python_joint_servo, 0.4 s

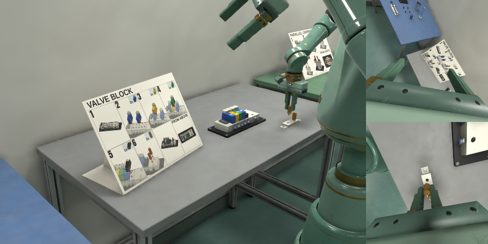R joints 49 76 -94 127 -150 74 -21, 244 -330 84, 0 0 -100, 89 -46 0, 16. L joints 0 75 47 134 120 -118 -78, 361 423 511, 72 2 -69, 36 -87 35, 110. Torso joints 494. Base. Camera 199 1201 624, 30 -87 -38, -95 -32 0
right.servo_j([0.850, 1.320, -1.635, 2.219, -2.618, 1.286, -0.366])
right.gripper.move(0.016)
left.servo_j([-0.007, 1.304, 0.822, 2.338, 2.101, -2.066, -1.365])
left.gripper.move(0.110)
torso.move(0.494)
base.move(0.000, 0.000, 0.000)

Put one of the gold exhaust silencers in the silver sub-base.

right.servo_j([0.979, 1.304, -1.589, 2.186, -2.489, 1.393, -0.687])
right.gripper.move(0.000)
left.servo_j([-0.006, 1.306, 0.819, 2.337, 2.099, -2.062, -1.367])
